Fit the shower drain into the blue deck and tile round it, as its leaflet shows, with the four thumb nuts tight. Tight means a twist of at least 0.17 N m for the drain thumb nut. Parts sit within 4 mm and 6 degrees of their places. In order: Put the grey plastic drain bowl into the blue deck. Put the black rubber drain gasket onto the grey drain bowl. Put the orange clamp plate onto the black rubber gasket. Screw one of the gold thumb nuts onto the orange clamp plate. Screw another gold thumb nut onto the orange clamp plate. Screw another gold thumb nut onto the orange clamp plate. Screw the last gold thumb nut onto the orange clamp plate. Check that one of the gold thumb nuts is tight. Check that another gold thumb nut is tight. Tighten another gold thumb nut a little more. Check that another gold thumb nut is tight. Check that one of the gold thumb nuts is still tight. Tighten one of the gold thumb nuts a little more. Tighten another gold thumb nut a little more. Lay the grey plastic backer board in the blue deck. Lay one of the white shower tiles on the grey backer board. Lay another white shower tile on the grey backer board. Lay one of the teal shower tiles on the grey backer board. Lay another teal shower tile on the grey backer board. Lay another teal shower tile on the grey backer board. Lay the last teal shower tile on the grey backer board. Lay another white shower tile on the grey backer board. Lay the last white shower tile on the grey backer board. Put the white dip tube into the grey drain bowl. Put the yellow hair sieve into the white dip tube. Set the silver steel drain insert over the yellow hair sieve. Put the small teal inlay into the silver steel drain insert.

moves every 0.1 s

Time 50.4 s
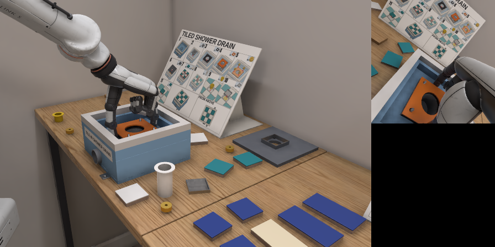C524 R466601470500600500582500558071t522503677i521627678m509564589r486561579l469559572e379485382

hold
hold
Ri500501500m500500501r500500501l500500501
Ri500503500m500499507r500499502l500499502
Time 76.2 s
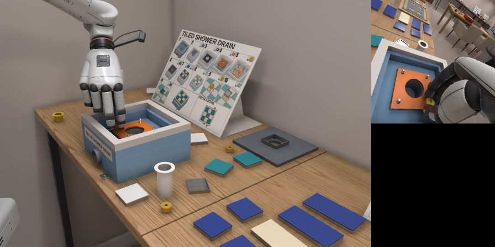C524 R452598472501600500516500401014t522548676i534582678m509584677r486561579l469559572e399496420

R500500499501555502500
R500500498501555502500
R500500498501555501500
R499501498501556501500t501509498i499496499m499496498
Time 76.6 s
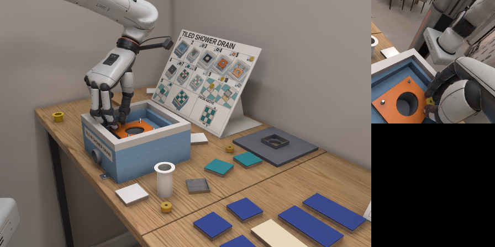C524 R453598472500600499431499428014t521548676i534582678m510584678r486561579l469559572e411502423

R499499498502539500500t501504499i499498499m499498498
R500496498502516499500t499500500i500501500m500501500
R500495499t500499500i500502500m501501500
Rt500499500i500502500m501502500
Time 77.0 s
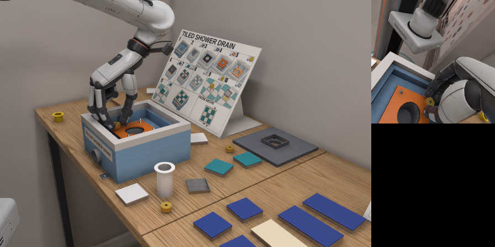C524 R453597472500600499410499456017t521546677i534583678m509585678r486561579l469559572e414501420

Rt501498500i500502500m500502500
Rt501496500i500504500m500504500
R499500500501500500500t500498500m500504500
Ri500504500r500499502l500499502
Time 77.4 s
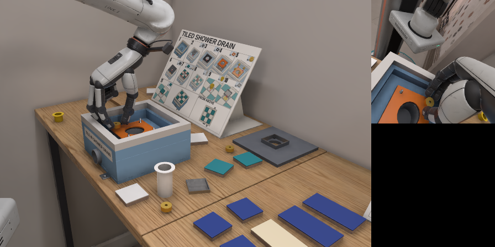C524 R453597472500600500410500456023t522543677i534587678m510588677r486561579l469559572e413501419

R499498499500492500500i500503500
R499496498500471500500r500499502
R498495499500453500500m500503501r500499502l501500502
R497497500500445499500r500499502l501499502
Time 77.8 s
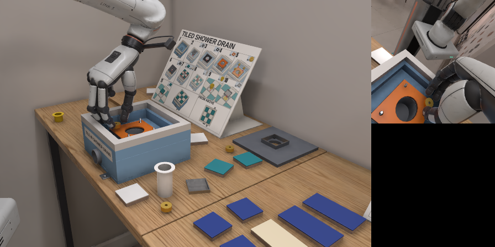C524 R453596472499600501426500432024t521544677i534590678m509587677r486560581l469559574e410501422

R498500500499444499500
R498501499498444499500m500504501r500500501
R499501499499444499500r500500501l500500501
R499499500500445498500t500499500m500499500r500499503l501498503
